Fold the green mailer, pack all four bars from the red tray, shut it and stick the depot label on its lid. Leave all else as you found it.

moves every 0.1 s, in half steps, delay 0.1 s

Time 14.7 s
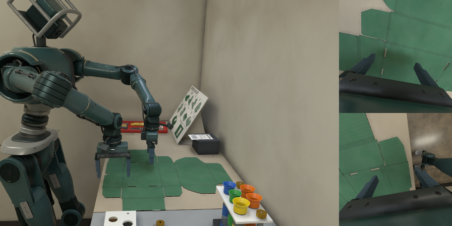C514 R453628503503600500401503488099e423536444 L487627549499600502512502401107e454544609

hold
R501530504 L500530500
R499558506 L500556500
R499558504 L500556498500500500500
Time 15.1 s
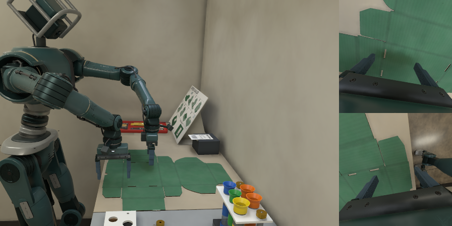C514 R453633504503600500401503488099e425539445 L487633549499600502512502401107e453547608

R498534500 L502532498
R498514500 L500514500
hold
hold
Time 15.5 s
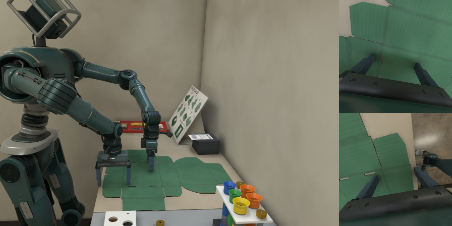C514 R453637504503600500401503488099e426541446 L487636549500600502512502401107e453550607

R500510500 L500514500
R502510500500500498484 L500520500
R506510499 L498522502
R508510501
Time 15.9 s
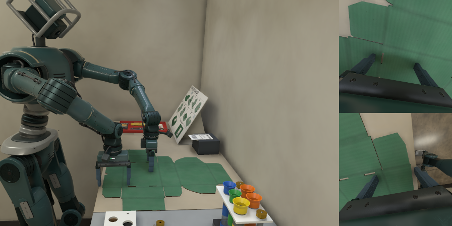C514 R453637504503600500401503487089e426541446 L487637549501600501512500401106e453550607

R510510499
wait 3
R510510499500500498507
hold
hold
R506510499499500506490
R502506498498500514500
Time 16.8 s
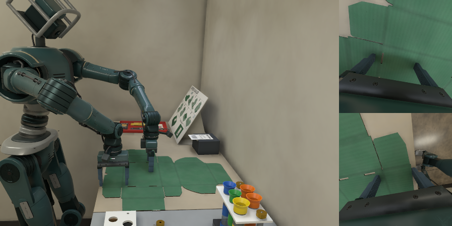C514 R453637504502600500401502487086e426541446 L487637549501600501512501401106e453550607

R502502498497500527500
R506498499496500535496
R508496499495500539500
R508494499493502543494
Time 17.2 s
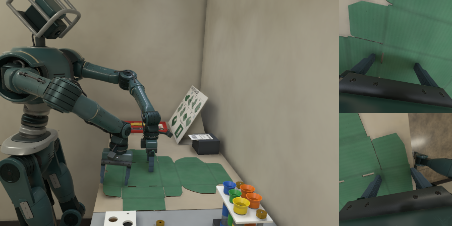C514 R453634504482598498403482487080e430541451 L487637549501600501512501401106e453550607

R510492501494502547500
R512492500495502543510
R506500499498502514507e512500519
R502508498501500478509
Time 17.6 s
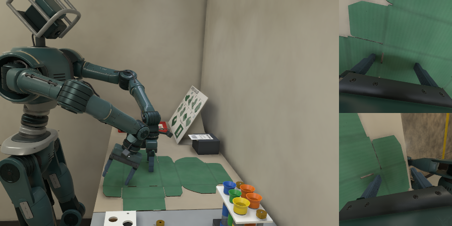C514 R454631504458591494410458488084e435543457 L487637549501600501512500401106e453550607

R498518496505500447500
R498522496508500433494
R496512501510500432500e439508435
R500500502508500438500e440520441
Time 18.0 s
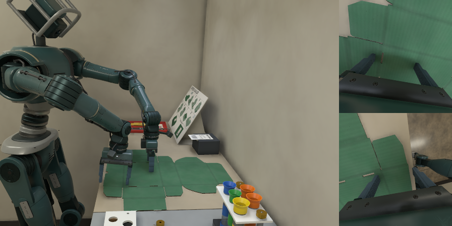C514 R453634504495600498401494488085e429539449 L487637549500600501513501401106e453550607

R504496501507500457500
R506496501503500479500
R506500499501500494500
hold
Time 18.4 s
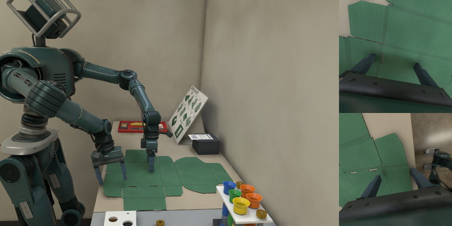C514 R453633504521598503403521488082e420542441 L487637549500600501513501401106e453550607

hold
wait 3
R504504498
hold
hold
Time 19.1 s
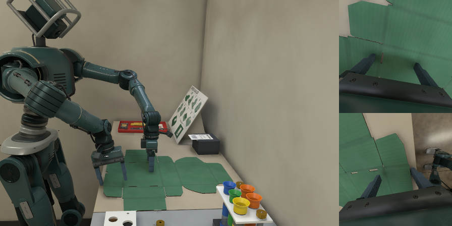C514 R453634504521598503403521488082e420542441 L487637549501600501513501401106e453550607

hold
R506494499500498488486
R510482501503498475473
R512470500503500477500
R523460505502500488500
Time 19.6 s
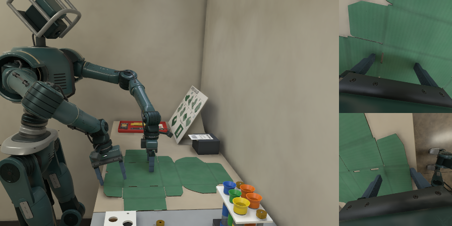C514 R453632504528596503405528488074e418543439 L487637549501600501513501401106e453550607

R533456508505498495500 L494522501
R541456509508498501500
R553464507513498508500
R564476508516496512500e513472510 Le497514492
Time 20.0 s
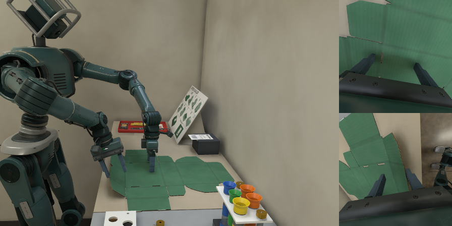C514 R458623505531595507406531487056e416538438 L488637549501600501514501401106e453550607

R571488507518496516500
R571498507516496518500
R570510509517496520500
R567524508514496518500
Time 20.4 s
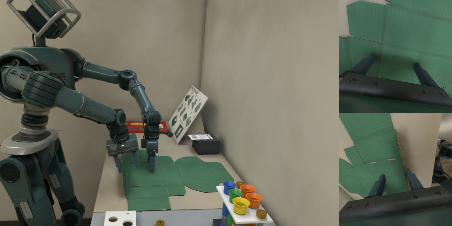C514 R471621506517597519403520487056e421536442 L488637549501600501514501401106e453550607

R557536505512498515500
R545540504509498511500
R531538502505500507500
R520532501501500504500
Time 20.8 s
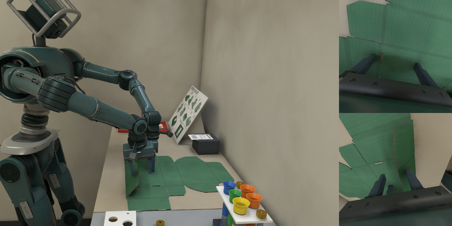C514 R481627508506596527401510487056e427541448 L488637549501600501514501401106e453550607

R514528500
hold
hold
hold
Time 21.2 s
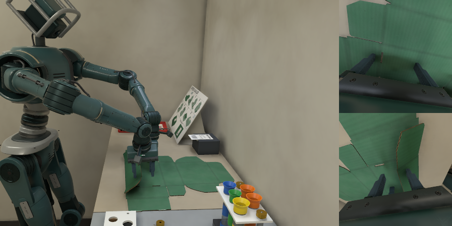C514 R482628508504596526401508487056e429542449 L488637549501600501514501401106e453550607

hold
hold
R506518499
hold
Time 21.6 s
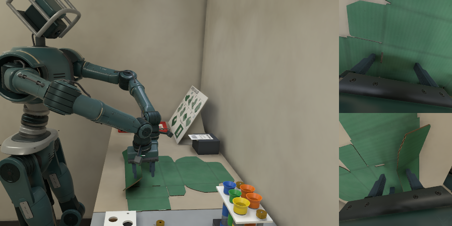C514 R482628508504596526401508487056e429542449 L488637549501600501514501401106e453550607

hold
hold
hold
hold
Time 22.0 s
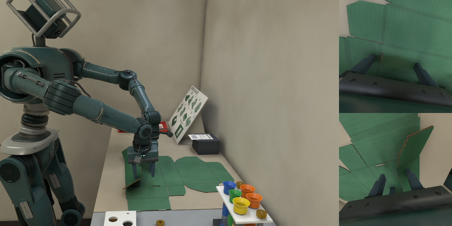C514 R482628508504596526401508487056e429542449 L488637549501600501514501401106e453550607

hold
hold
R504490498498496498500
R497464494494494499500
